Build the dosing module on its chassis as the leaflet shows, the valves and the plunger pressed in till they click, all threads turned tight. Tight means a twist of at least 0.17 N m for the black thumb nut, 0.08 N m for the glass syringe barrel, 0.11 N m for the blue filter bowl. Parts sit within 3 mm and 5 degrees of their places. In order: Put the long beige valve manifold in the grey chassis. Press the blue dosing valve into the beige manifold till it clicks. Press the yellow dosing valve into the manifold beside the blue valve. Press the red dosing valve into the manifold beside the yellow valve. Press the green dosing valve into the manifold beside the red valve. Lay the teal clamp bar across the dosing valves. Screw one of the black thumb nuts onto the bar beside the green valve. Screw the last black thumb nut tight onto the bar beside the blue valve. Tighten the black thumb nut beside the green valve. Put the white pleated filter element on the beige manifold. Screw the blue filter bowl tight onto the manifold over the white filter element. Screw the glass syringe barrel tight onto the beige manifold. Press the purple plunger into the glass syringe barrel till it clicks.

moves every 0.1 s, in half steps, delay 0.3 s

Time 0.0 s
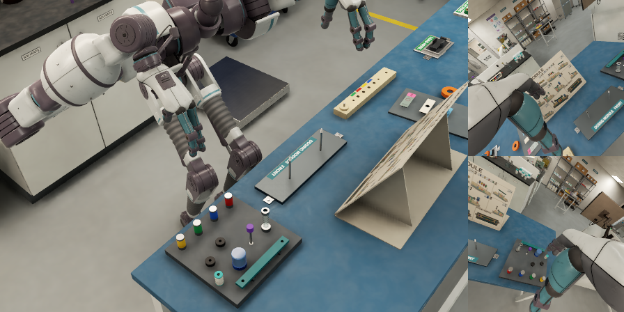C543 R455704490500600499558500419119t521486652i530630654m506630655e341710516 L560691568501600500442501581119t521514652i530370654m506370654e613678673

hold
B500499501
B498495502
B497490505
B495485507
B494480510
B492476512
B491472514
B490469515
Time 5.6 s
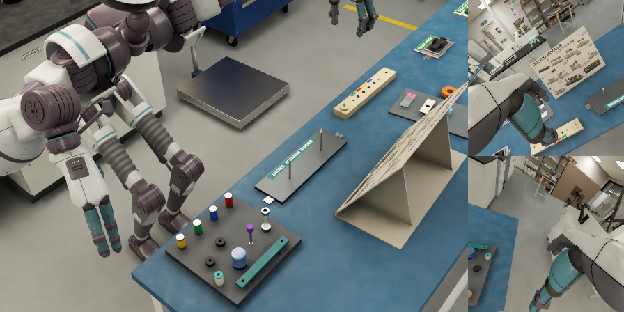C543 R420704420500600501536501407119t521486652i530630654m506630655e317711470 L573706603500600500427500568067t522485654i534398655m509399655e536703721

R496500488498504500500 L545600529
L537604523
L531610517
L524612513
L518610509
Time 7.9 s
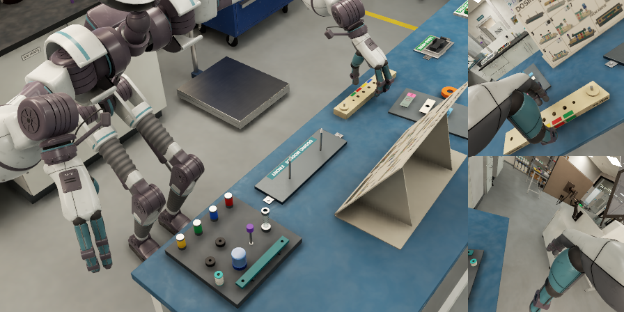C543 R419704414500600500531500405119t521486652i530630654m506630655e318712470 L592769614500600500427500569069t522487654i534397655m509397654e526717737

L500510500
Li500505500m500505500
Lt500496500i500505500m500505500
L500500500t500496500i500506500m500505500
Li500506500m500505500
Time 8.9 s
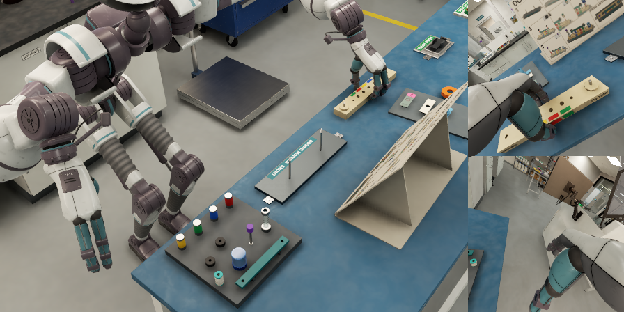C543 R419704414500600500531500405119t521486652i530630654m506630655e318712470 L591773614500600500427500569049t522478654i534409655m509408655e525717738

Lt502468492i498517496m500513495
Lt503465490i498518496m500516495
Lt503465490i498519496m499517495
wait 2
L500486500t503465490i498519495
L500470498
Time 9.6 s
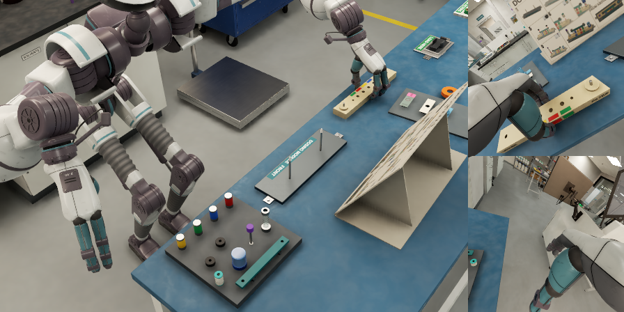C543 R419704414500600500531500405119t521486652i530630654m506630655e318712470 L591773614500600500427500569044t522475653i534411655m509411654e525717738

L496448494
L490430486
L477418469
L465416453
L456426435502498500500
L448438422e544488443
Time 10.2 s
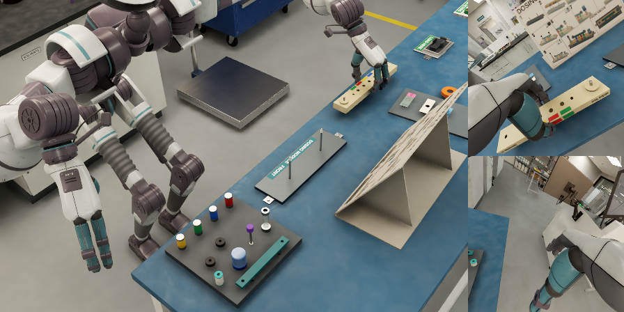C543 R419704414500600500531500405119t521486652i530630654m506630655e318711470 L589760612500600500427500569044t521475653i534411655m509411654e527716736

L441448412e546486435
L437456408e546486429
L435468406e546490423
L435474406e544488419
L435480404500498500500e545490411
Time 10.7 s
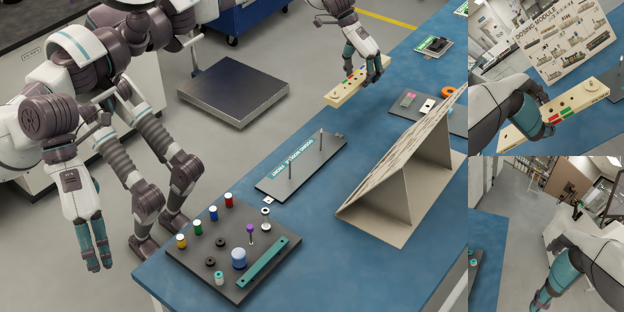C543 R419704414500600500531500405119t521486652i530630654m506630655e318712470 L578746594500600500427500568044t521475653i534411655m509411654e537714721

Re504502498 L433484404e541486409
L433488404
L433486402
L433496404
L433496402e525490391
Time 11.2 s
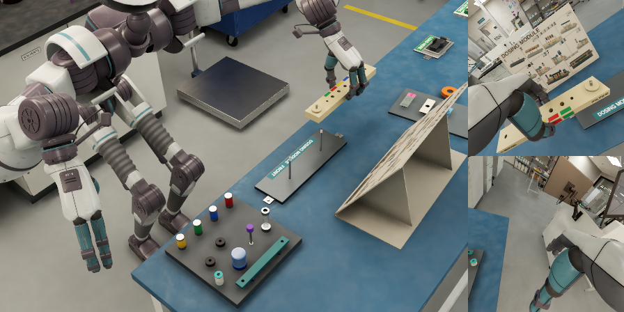C543 R419704414500600500531500405119t521486652i530630654m506630655e318712470 L559740567500600500426500567044t521475653i534411655m509411654e548710698

L435500404e519488391
L435500406498498500500e513486390
L441508416e509496402
L448514428e505500416
L466522449e502504442
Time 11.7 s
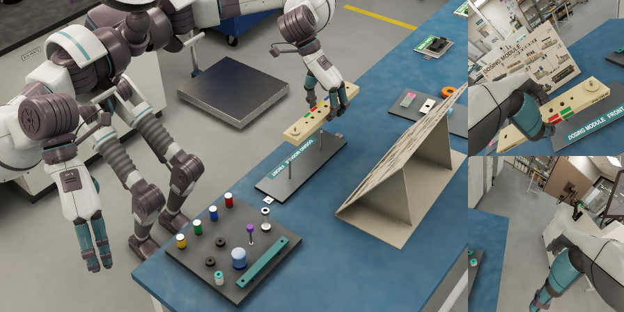C543 R419704414500600500531500405119t521486652i530630654m506630655e318712470 L544740545500600500426500567044t521475653i534411655m509411654e554708670

L477524467
L490520486
L494514496
L500504502500500500500
hold
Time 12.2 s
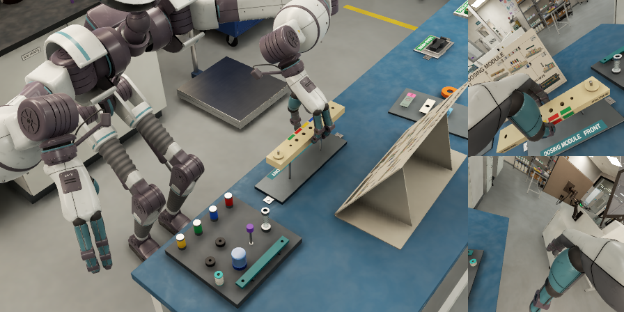C543 R419704414500600500531500405119t521486652i530630654m506630655e318712470 L533746530500600500425500566044t521475653i534411655m509411654e554709655

hold
hold
hold
L502498500498500502500
L504500500498500504500
L504504500
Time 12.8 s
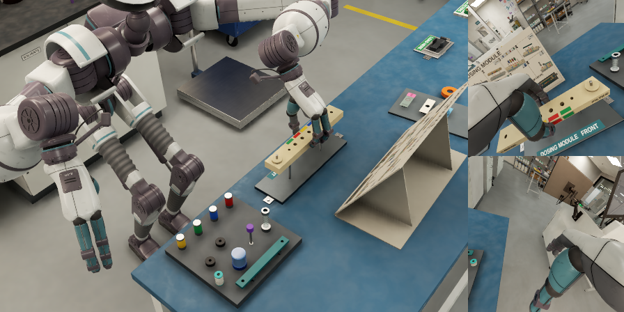C543 R419704414500600500531500405119t521486652i530630654m506630655e318712470 L533747530500600500425500566044t521475653i534411655m509411654e554710655

L502508500
L500510500
L498510500t505465490
hold
L500500500
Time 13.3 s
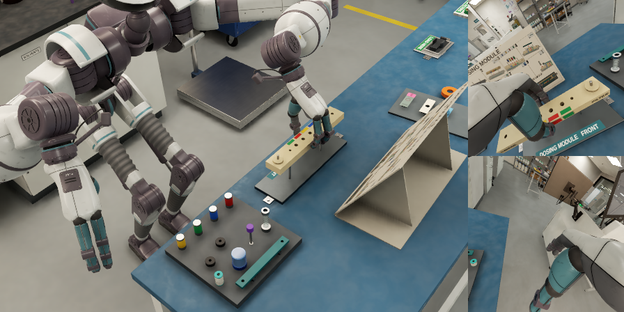C543 R419704414500600500531500405119t521486652i530630654m506630655e318712470 L534748530498600499425499566044t521475653i534411655m509411654e554711656

hold
hold
hold
hold
L500510500
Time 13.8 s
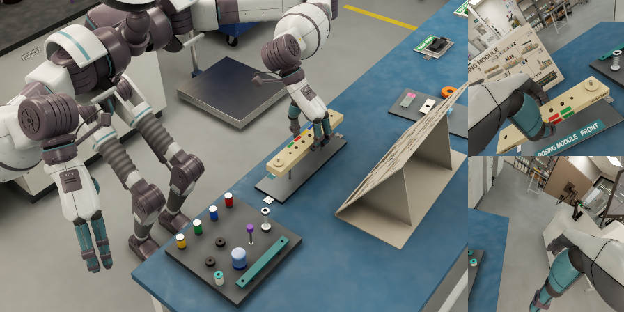C543 R419704414500600500531500405119t521486652i530630654m506630655e318712470 L534750530499600499425500567044t522475653i534411655m509411654e555712656

L500524502
L500544502e500516504
L500556500e502522508
L500570502t502465490e500530504
L500590502e500540502
R508504494 L502588502e500538504
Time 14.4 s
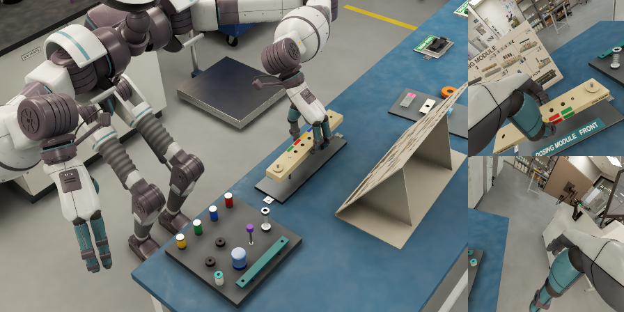C543 R418704414500600500531500405119t521486652i530630654m506630655e318711470 L534754530499600498426501567044t523476653i534412654m509412653e555714657

L504562498t502468491i498519496m500512497e500528504
L504518498i499515497m500505499e500508504
L504508498t502473491
Li499515496
Lm500502500
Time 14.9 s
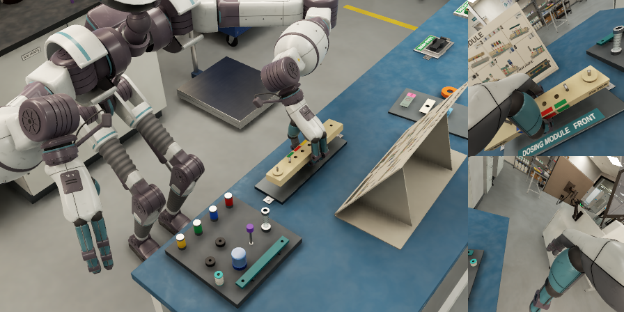C543 R419704414500600500531500405119t521486652i530630654m506630655e318712470 L533769531499600499425500567018t523463651i533420653m508429649e555721658

hold
hold
L506496496t502479494i498511497
Lt500493498i499504499m500501499
Lt500500499i500499500m500499500
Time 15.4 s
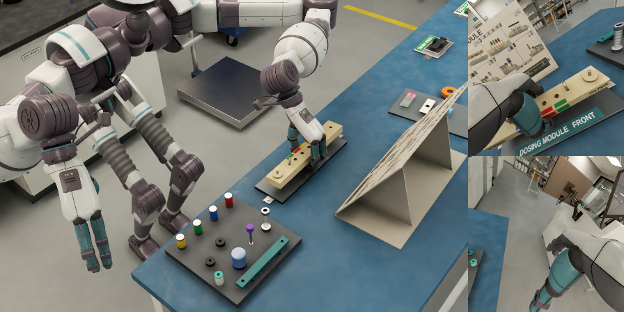C543 R419704414500600500531500405119t521486652i530630654m506630655e318712470 L533770531499600499425500566019t523464651i534420653m508429650e555721658

Lt500500499
Lt500499500m500498500
Lt500498500i500499500
Lt500499500i500497500m500497500
Lt500504500i500491500m500489502
Lt500509501i500488501m500480504
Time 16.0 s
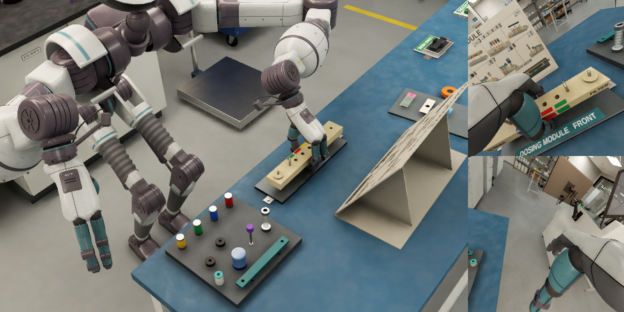C543 R419704414500600500531500405119t521486652i530630654m506630655e318712470 L534770530499600499425500567026t522469652i534419653m508427650e555721658

Lt499514501i500487501m501474504
Lt499515501i500490501m501475502
Lt499509500m501488501
Lt500501500m500500501
Lt500497500m500506500
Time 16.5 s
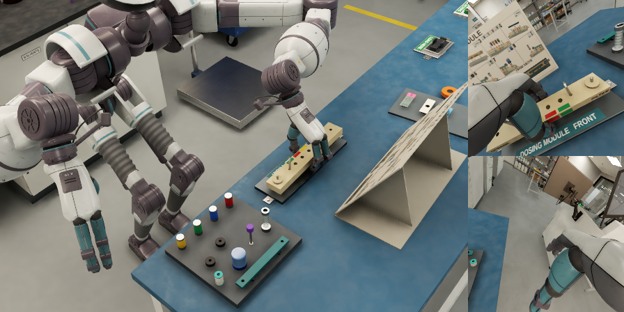C543 R419704414500600500531500405119t521486652i530630654m506630655e318712470 L534769530499600499425500567061t521483653i534403655m509399654e555721658

hold
hold
Lt500499500
hold
hold
